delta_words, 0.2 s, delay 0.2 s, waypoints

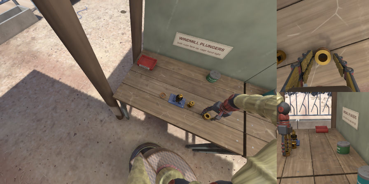R 527 798 217, 0 100 -1, 74 0 -67, 61. Base. Camera 1715, 0 88 47, 100 0 0

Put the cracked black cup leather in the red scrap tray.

R up 6 away 1 ccw 1 open 5 B500500500
